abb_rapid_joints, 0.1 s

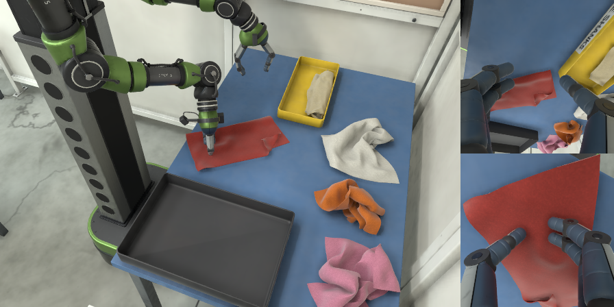R joints -52 0 70 -36 -90 -59, 326 -9 18, 0 0 -100, -47 88 0, 29, tips 0 -24 145, 12 22 147, -12 22 147. L joints 7 -26 115 -10 -46 -155, 378 254 152, 11 -10 -99, 90 43 5, 60, tips 0 39 145, 12 -39 147, -12 -38 147. Torso joints 825. Base. Camera 678 -722 892, -24 61 -75, 93 37 0
T_ROB_R: MoveAbsJ [-52.3,-0.1,70.5,-36.1,-89.5,-59.2], vmax, fine, tool0;
T_ROB_R: g_MoveTo 28.7;
T_ROB_R: Set_thumb [0.0,-23.7,145.5];
T_ROB_R: Set_index [11.5,22.3,146.8];
T_ROB_R: Set_middle [-11.5,21.9,146.9];
T_ROB_L: MoveAbsJ [6.6,-25.9,115.0,-9.6,-46.2,-154.6], vmax, fine, tool0;
T_ROB_L: g_MoveTo 60.4;
T_ROB_L: Set_thumb [0.0,39.1,145.3];
T_ROB_L: Set_index [11.5,-38.7,147.0];
T_ROB_L: Set_middle [-11.5,-38.2,146.5];
Set_torso [825.1];
Set_base [0.0,0.0,0.0];

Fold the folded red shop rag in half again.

T_ROB_R: MoveAbsJ [-53.6,0.7,69.3,-33.5,-93.3,-53.4], vmax, fine, tool0;
T_ROB_R: g_MoveTo 31.2;
T_ROB_R: Set_thumb [0.0,-23.3,145.1];
T_ROB_R: Set_index [11.5,25.0,147.5];
T_ROB_R: Set_middle [-11.5,24.4,147.6];
T_ROB_L: g_MoveTo 60.7;
T_ROB_L: Set_thumb [0.0,38.4,145.5];
T_ROB_L: Set_index [11.5,-38.7,146.7];
T_ROB_L: Set_middle [-11.5,-38.9,146.6];
Set_base [-0.1,-0.2,0.0];
